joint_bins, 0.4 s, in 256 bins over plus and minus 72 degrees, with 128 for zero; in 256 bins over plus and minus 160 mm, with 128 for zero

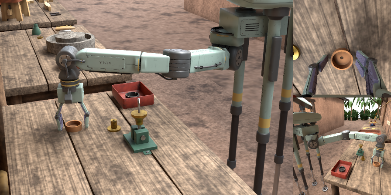R joints -47 100 91 61 81 93 -97, 852 174 19, 0 0 -100, 99 -13 0, 78. Torso joints 559. Base. Camera 845 1553 666, -17 -91 -38, -98 19 -2

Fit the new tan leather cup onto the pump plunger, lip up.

128 128 128 128 128 128 128 111 128 128 128 128
